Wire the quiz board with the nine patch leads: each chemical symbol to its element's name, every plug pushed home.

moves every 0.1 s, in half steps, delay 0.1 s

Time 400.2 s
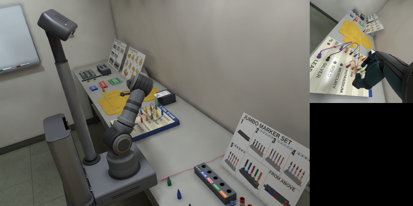C526 R448685628494600500503500600013t514521591i514557591m506536562e470612530

R648530406521570545500
R646532405526580543500
R642534404527586539500
R640532403530592533500
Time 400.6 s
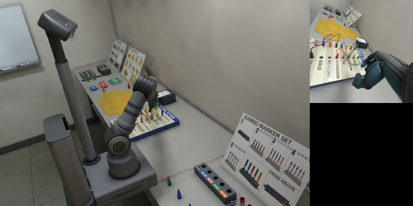C526 R470690614473595517538494592013t514521591i514557591m506536562e473606515

R642528404532598528500
R645524407531602519500
R645524407528604511500
R643530407520604504500
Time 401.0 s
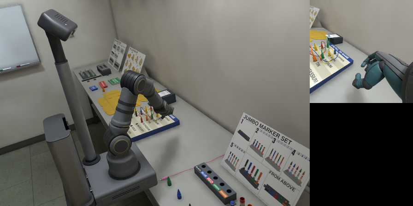C526 R491696600473585546580493560013t514521591i514557591m506536562e462600515

R640534408513604501500
R636540408506602500500
R635542412500602500500
R631546415497602501500
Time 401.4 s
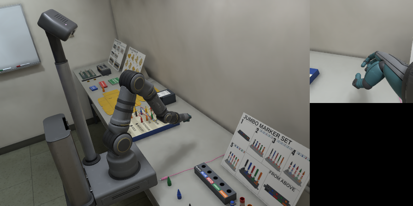C526 R514700587502578562599492508013t514521591i514557591m506536563e461602520

R628548418495602502500
R626552421493600506500e536560566
R625556425494598509500
R617560433496594511500
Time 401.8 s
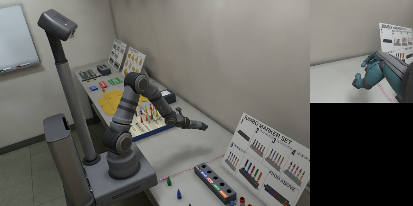C526 R537707572533579551588493454013t514521591i514557591m506536563e464608530

R608562440497588512500
R592564448501578513500
R578564456504566512500
R559562466504550510500
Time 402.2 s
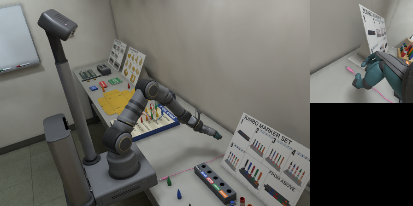C526 R555716561549582529556496417013t514521591i514557591m506536563e475621536

R545558473503534508500
R529552481
R520544489
R509530493
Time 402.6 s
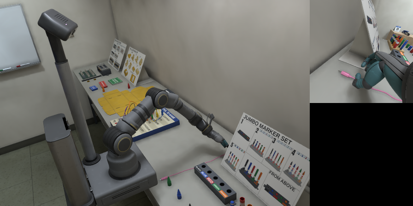C526 R564725556551584519536499407013t514521591i514557591m506536563e483634536

hold
hold
hold
hold
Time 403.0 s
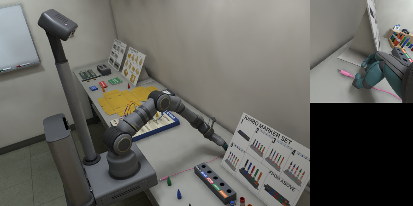C526 R565729555551584519535500406013t514521591i514557591m506536563e484637537

R501490498500498500500
R501482498500494500500
R501490498
R501504498502494501500
R501510498
